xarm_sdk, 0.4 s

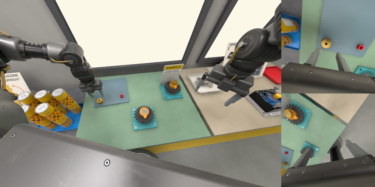R 420 -220 1106, 0 0 -100, -42 -91 0, 110. L 426 376 918, -1 -1 -100, 39 -92 0, 54. Camera 122 17 1436, 59 13 -80, 22 -98 0
right.set_servo_cartesian([420.1, -220.3, 1105.9, -179.9, 0.2, -25.0])
right.set_gripper_position(850)
left.set_servo_cartesian([425.8, 376.3, 917.6, 179.8, 0.4, 23.1])
left.set_gripper_position(416)

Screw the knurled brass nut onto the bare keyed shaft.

right.set_servo_cartesian([420.2, -220.8, 1105.7, -179.9, 0.2, -25.0])
left.set_servo_cartesian([428.4, 388.1, 896.8, 179.9, 0.1, 23.2])
